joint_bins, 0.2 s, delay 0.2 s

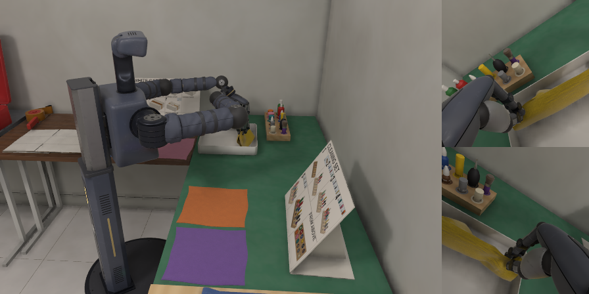R joints 89 7 -95 86 -130 94 -64, 599 23 108, 13 9 -99, 82 -56 6, 0, tips 14 37 126, 26 50 126, 7 53 126, -10 43 56, -22 42 50. L joints 79 35 -75 63 92 -54 -10, 706 183 107, -2 -14 -99, -83 56 -6, 0, tips 13 -41 124, 22 -45 124, 6 -53 126, -10 -43 56, -22 -42 51. Torso joints 606. Base. Camera -289 -1351 842, 44 78 -45, 87 -49 -1

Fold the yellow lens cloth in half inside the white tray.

125 123 125 133 124 133 138 0 128 128 128 128 128 128 128 128 128 128 128 128 128 128 128 123 140 126 143 128 136 130 0 128 128 128 128 128 128 128 128 128 128 128 128 128 128 128 129 128 128 128
